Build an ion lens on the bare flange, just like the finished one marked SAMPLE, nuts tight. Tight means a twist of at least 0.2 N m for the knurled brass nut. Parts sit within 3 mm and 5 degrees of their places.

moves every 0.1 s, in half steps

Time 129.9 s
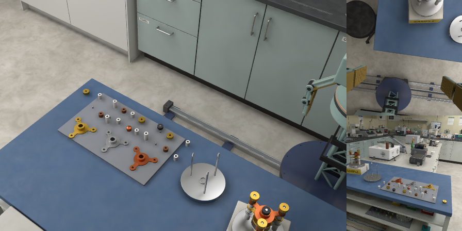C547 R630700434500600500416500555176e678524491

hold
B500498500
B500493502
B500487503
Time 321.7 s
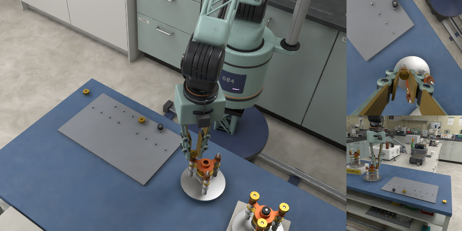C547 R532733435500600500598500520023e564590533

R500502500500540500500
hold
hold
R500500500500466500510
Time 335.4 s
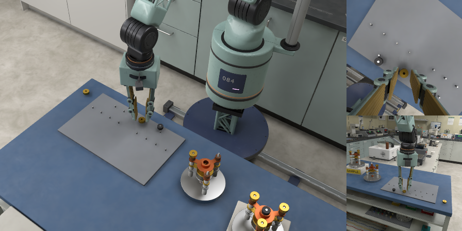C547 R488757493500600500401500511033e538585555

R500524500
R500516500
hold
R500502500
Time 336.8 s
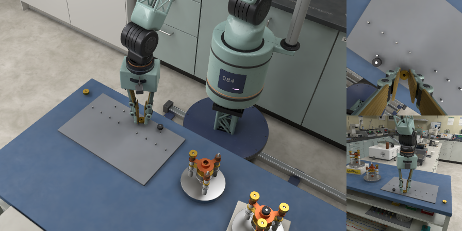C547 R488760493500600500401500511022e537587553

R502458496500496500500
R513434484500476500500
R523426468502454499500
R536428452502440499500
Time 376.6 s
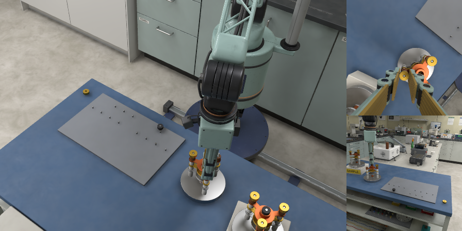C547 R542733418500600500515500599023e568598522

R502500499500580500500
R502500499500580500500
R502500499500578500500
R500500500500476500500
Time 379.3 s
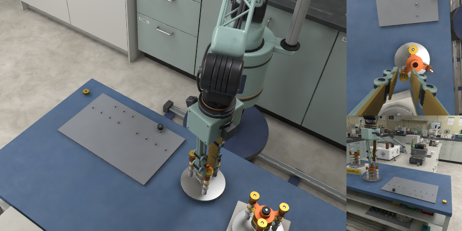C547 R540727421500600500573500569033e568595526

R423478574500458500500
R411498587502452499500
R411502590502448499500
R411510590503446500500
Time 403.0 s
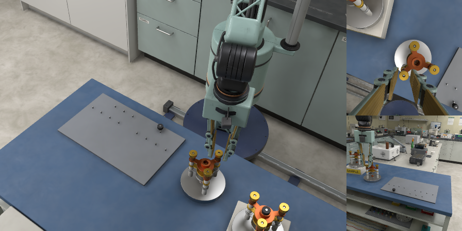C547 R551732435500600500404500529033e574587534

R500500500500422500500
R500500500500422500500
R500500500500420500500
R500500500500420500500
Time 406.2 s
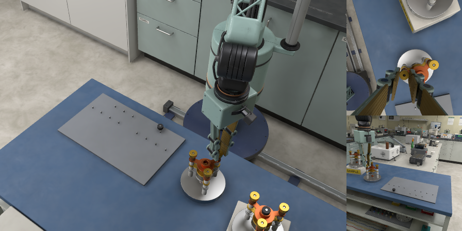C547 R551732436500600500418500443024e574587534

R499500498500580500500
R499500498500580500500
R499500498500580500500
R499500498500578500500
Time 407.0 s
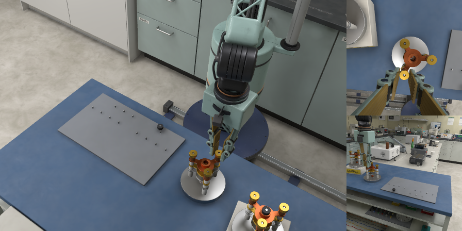C547 R552733436500600500423500563024e574587534

R497500500500578500500
R497500500500580500500
R497500500501580502500
R497500500501580502500
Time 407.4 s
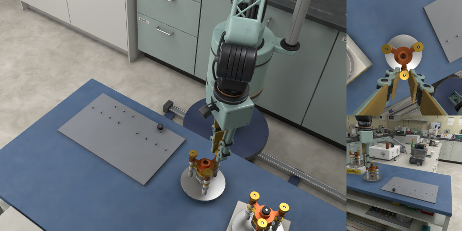C547 R552733436501600500466500594024e574588534

R497500500498580501500
R497500500498578501500
R497500500500578500500
R497500500500580500500
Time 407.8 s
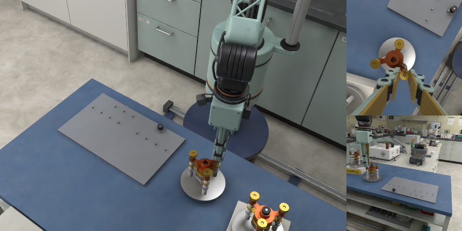C547 R552733435501600500533500594024e574587534

R497500500500580500500
R498500501501578502500
R498500501501578502500
R498500501500580500500
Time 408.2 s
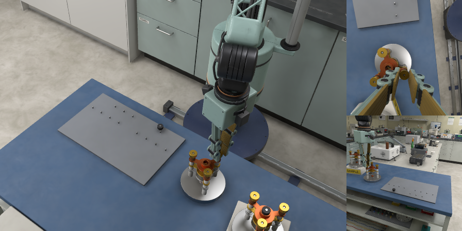C547 R552733435500600500581500559024e574587534

R498500501500580500500
R498500501500580500500
R498500501500574500500
R498500501500544500500
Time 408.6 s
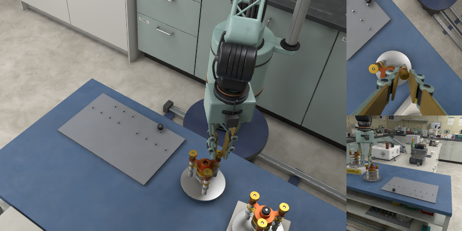C547 R552733435500600499600500506024e574587535

R498500501500514500500
hold
hold
R498500501501466502510
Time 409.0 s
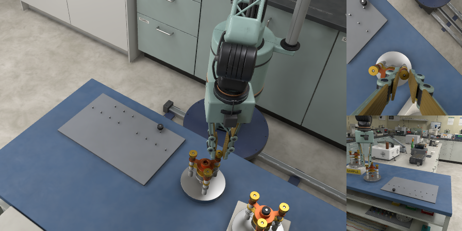C547 R552733435500600499600500507024e574587535

R498500501501432502509
R498500501502418499500
R500500500502418499500
R500502500500418500500
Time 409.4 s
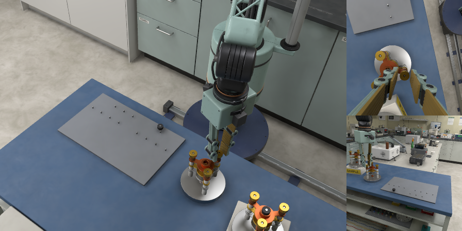C547 R551733436501600500583499556033e573587534

R500500500500420500500
R500500500500420500500
R500500500500420500500
R500500500500420500500
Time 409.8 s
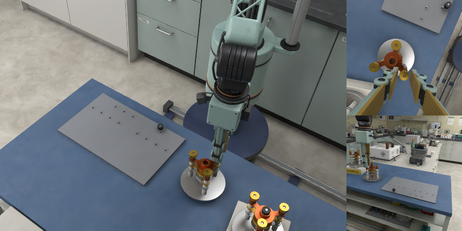C547 R551733436500600500528500596033e574587534

R500500500500422500500
R500500500500422500500
R500498500500420500500
R500500500500420500500
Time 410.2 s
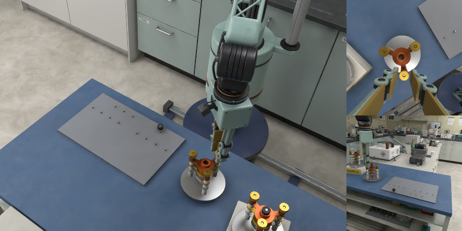C547 R551733436500600500475500597033e574587534

R500500500500422500500
R500500500500422500500
R500500500500420500500
R500500500500420500500
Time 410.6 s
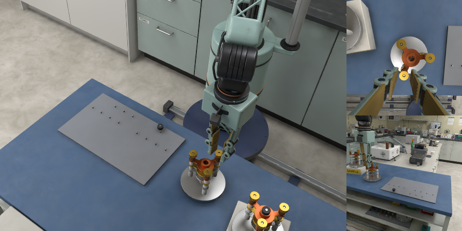C547 R551733436500600500419500559033e574587534

R500500500500420500500
R500500500500420500500
R500500500500420500500
R500500500500422500500
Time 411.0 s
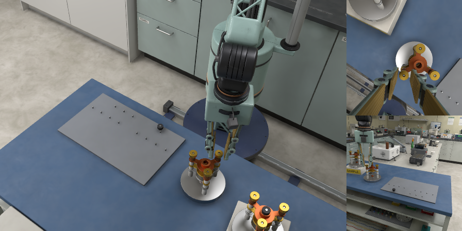C547 R551733436500600500400500502033e574587534

R500498500500422500500
R500500500500420500500
R500500500500420500500
R500500500500422500500
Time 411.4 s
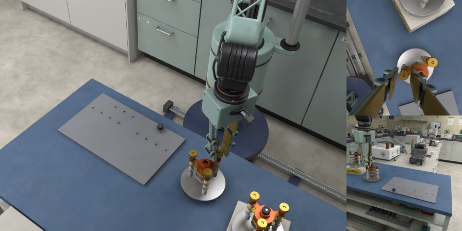C547 R551733435500600500417500444033e574587534

R500500500500422500500
R500500500500420500500
R500500500500420500500
R500498500500420500500
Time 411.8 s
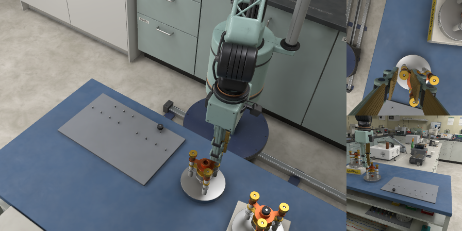C547 R551732436500600500464500407033e574587534

R500500500500420500500
R500500500500422500500
R500500500500422500500
R500500500500420500500
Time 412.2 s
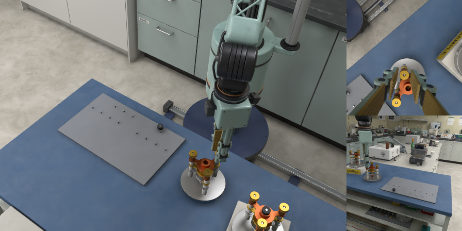C547 R551732435500600500516500401033e574587534

R500500500500420500500
R500500500500420500500
R500500500500420500500
R500500500500422500467
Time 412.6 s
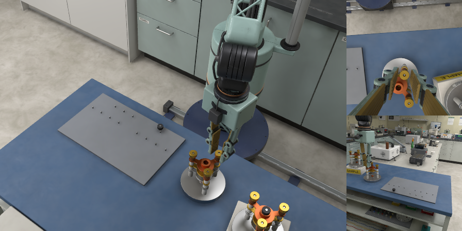C547 R551732435500600500570500429033e574587534

R500500500500464500500
R500500500500528500500
R500500500500570500500
R500500500500580500500
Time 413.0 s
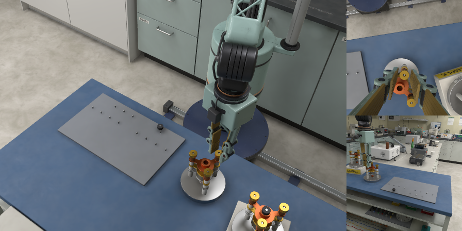C547 R551732435500600500564500423033e574587534

R500500500500580500500
R500500500500580500500
R500500500500580500500
R500500500500580500500
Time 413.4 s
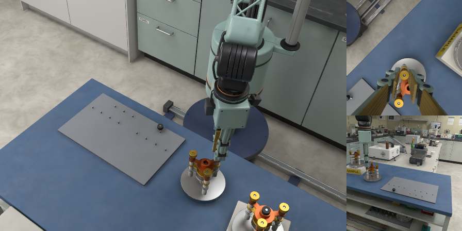C547 R551732436500600500500500400023e574587534

R500500500500578500500
R500500500500578500500
R500500500500580500500
R500500500500580500500
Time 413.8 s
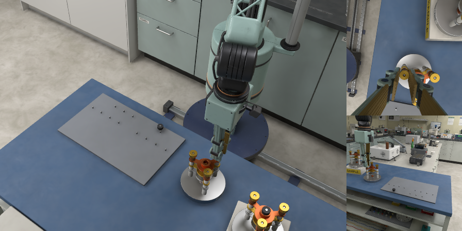C547 R551732436500600500443500418023e574587534

R499500498500580500500
R499500498500580500500
R499500498500580500500
R500500500500578500500
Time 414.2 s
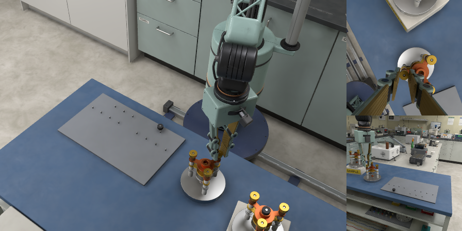C547 R552732436500600500409500459022e574587534

R500500500500578500500
R500500500500580500500
R497500500500580500500
R497500500500580500500
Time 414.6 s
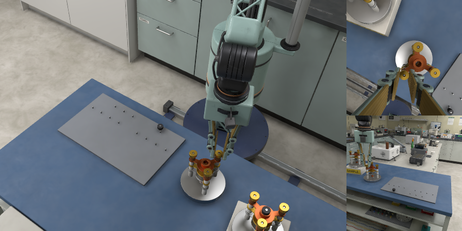C547 R552733436500600500402500518022e574587534

R497500500501580502500
R500500500501580502500
R500500500500580500500
R498500501500580500500
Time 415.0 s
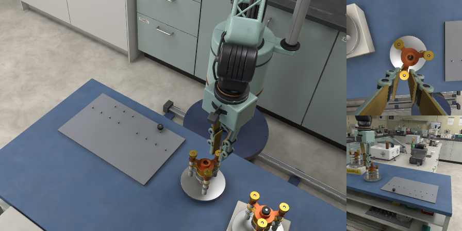C547 R552733436500600500436500576022e574587534

R497500500500580500500
R498500501500578500500
R498500501500578500500
R500500500500580500500
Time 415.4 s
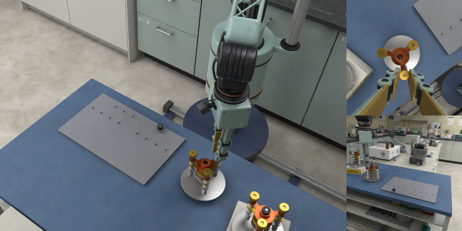C547 R552733436500600500491500600022e574587534

R498500501500580500500
R498500501500580500500
R498500501500580500500
R500500500500580500500
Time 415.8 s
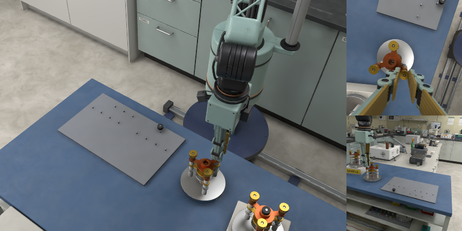C547 R552733436500600500550500587022e574587534

R498500501500580500500
R498500501500578500500
R498500501500580500500
R500500500500580500500
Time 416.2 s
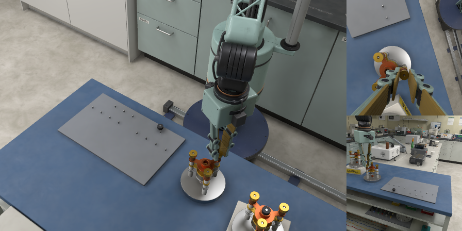C547 R552733436500600500591500542022e574587535

R500500500500580500500
R500500500500570500500
R497500500500538500500
hold
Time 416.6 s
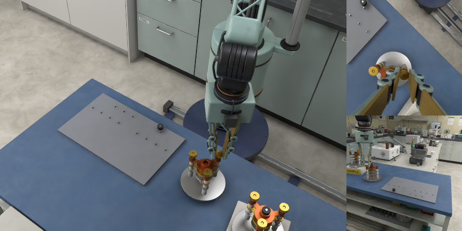C547 R552733436500600499600500504022e574587535

hold
R500500500500500500500
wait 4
R498500501500466500511
R497500500500432500500
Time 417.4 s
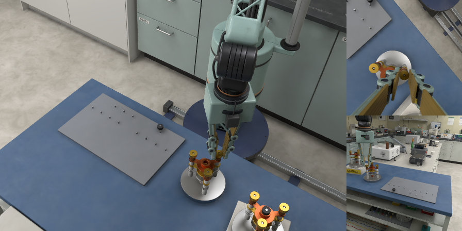C547 R551733436500600500598500520029e574587535

R499500498500420500500
R500500500500420500500
R501500502500420500500
R500500500500420500500
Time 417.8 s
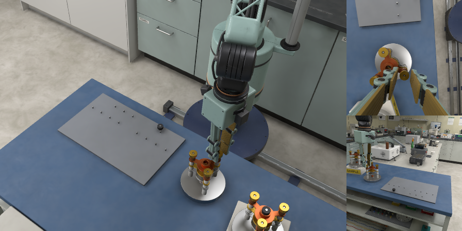C547 R551733436500600500574500568034e574587535

R500500500500420500500
R500500500501420502500
R500500500500420500500
R500500500500422500500
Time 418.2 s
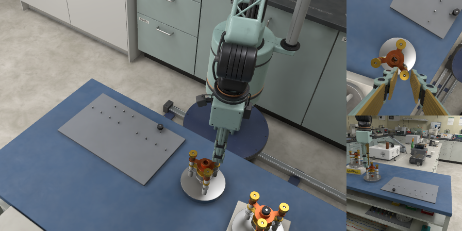C547 R551733435500600500514500599034e574587534

R498500501500422500500
R502500499500420500500
R500500500500420500500
R500500500500420500500
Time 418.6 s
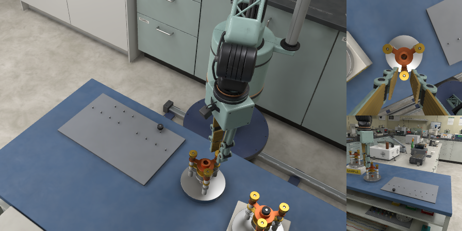C547 R551733436500600500455500589034e574587534

R500500500500422500500
R500500500500422500500
R500500500500420500500
R500500500500420500500
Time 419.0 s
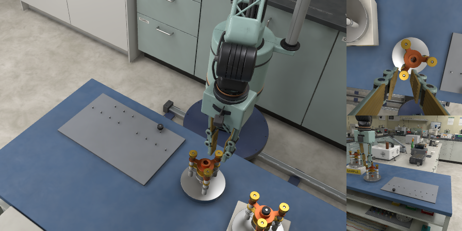C547 R551733435500600500412500547034e574587534

R500500500501422502500
R500498500501420502500
R500500500500420500500
R500500500500422500500
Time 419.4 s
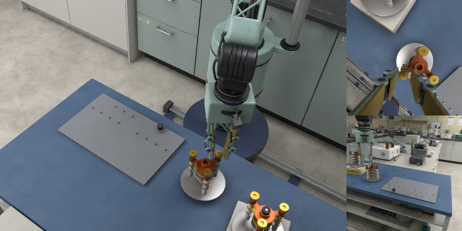C547 R551733435500600500400500495034e574587534

R500500500500422500500
R500500500500420500500
R500500500500420500500
R500500500500420500500
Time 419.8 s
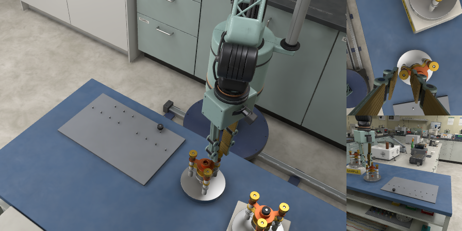C547 R551732435500600500426500433034e574587534

R500500500500422500500
R500500500500422500500
R500498500500420500500
R500500500500420500500
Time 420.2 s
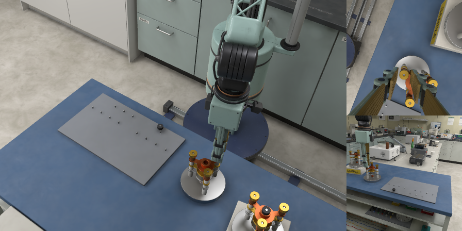C547 R551732435500600500477500403034e574587534

R500500500500422500500
R500500500500420500500
R500500500500420500500
R500500500500422500500
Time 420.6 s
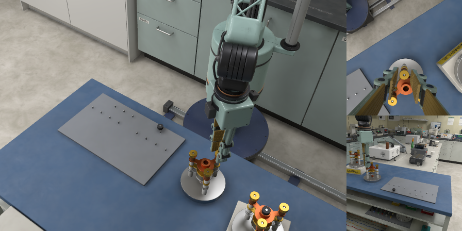C547 R551732435500600500530500405034e574587534

R500500500500422500500
R500500500500420500500
R500500500500420500466
R500500500500464500500
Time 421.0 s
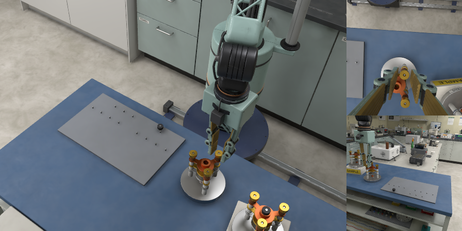C547 R551732435500600500582500442033e574587534

R500500500500530500500
R500500500500570500500
R498500501500580500500
R500500500500582500500
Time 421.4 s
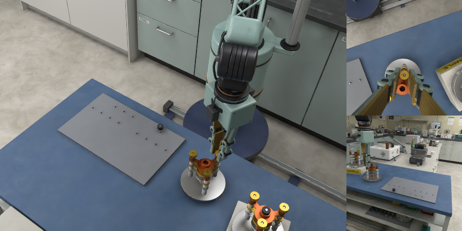C547 R551732435500600500544500410022e574587534

R500500500500580500500
R500500500500580500500
R500500500500580500500
R500500500500580500500
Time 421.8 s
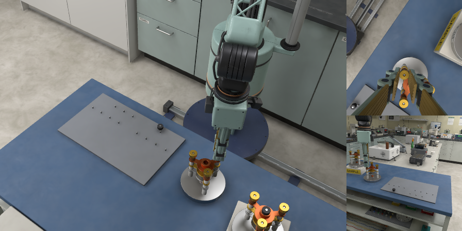C547 R551732436500600500484500401022e574587534

R500500500500580500500
R500500500500572500500
R500500500500542500500
hold
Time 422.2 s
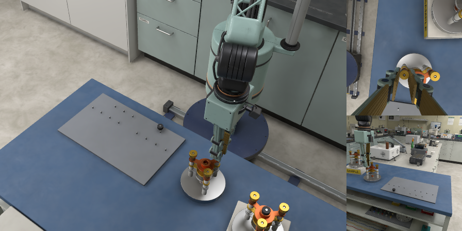C547 R551732436500600500445500416022e574587534

hold
R499500498500504500500
R499500498500534500500
R500500500500564500500
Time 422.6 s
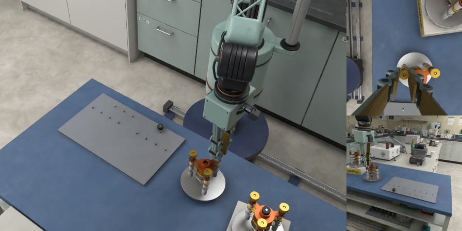C547 R551732436500600500431500427022e574587534

R499500498500578500500
R499500498500580500500
R499500498500580500500
R499500498498580501500
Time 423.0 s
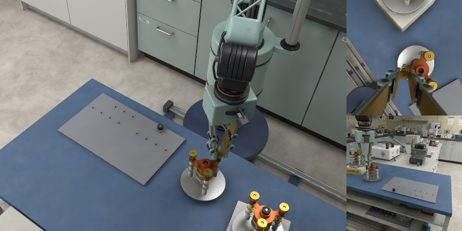C547 R552733436500600500402500479022e574587534

R499500498498580501500
R499500498500580500500
R499500498500580500500
R499500498500580500500
